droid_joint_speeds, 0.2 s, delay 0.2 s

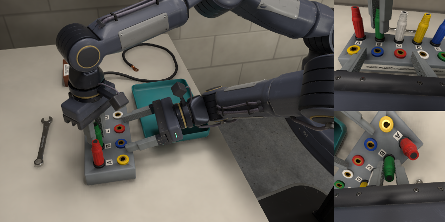R joints 5 67 20 36 -39 82 -115, 676 -216 82, 0 0 -100, 82 57 0, 21. L joints -29 85 23 75 33 -65 127, 599 -226 54, 94 -21 -27, -21 -98 0, 90. Torso joints 483. Camera 731 289 585, -31 -69 -66, -92 39 2

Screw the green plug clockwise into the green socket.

[-0.01, -0.02, -0.01, 0.02, 0.00, -0.01, 0.04, 1.00, 0.00, 0.00, 0.00, 0.00, 0.00, 0.00, 0.00, 0.18, 0.000]
